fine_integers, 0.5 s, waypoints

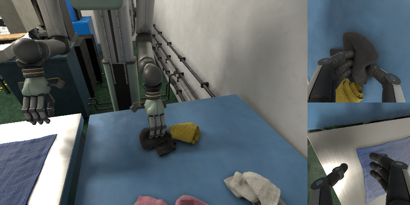R 524 -126 982, 37 6 -93, 92 14 37, 50, tips 0 -35 145, 23 32 146, 0 33 147, -23 33 146. L 488 276 870, 38 4 -92, -85 -39 -36, 25, tips 0 22 145, 23 -19 147, 0 -20 147, -23 -21 147. Base. Camera 931 307 1378, -78 -5 -62, -5 100 -2
52446,-12586,98161,18630,21787,4234,4963,0,-3452,14526,2303,3233,14632,0,3281,14664,-2303,3328,14637,48831,27644,87040,-23892,15765,-4411,2480,0,2215,14518,2303,-1904,14672,0,-2035,14729,-2303,-2111,14729,0,0,0

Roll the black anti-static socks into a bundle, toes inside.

52463,-12560,98151,18633,21791,4225,4999,0,-3503,14504,2303,3297,14618,0,3302,14638,-2303,3338,14631,49519,27974,86815,-23256,15349,-5408,0,0,-638,13350,2303,-302,14225,0,-317,14220,-2303,-357,14209,-8,19,-2
